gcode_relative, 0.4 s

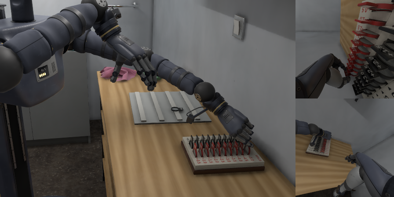R 495 -119 314, 0 0 -100, 100 0 0, 96, tips 15 -12 123, 21 106 124, 4 106 125, -13 107 122, -28 104 102. L 832 94 74, 68 31 -67, -42 91 -2, 9, tips 15 -31 125, 15 -65 125, 6 -45 65, -10 -41 58, -22 -41 52. Base. Camera 803 -914 627, -29 87 -39, 95 32 3

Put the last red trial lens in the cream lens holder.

T2 G91 G1 X-2.5 Y-0.9 Z-1.9 A0.0 B0.0 C0.0 S16.4
T2 M100 (thumb) -0.2 6.4 0.2
T2 M100 (index) 0.0 -5.1 0.3
T2 M100 (middle) 0.0 0.0 1.0
T2 M100 (ring) 0.1 0.1 1.1
T2 M100 (little) -0.2 0.0 1.0
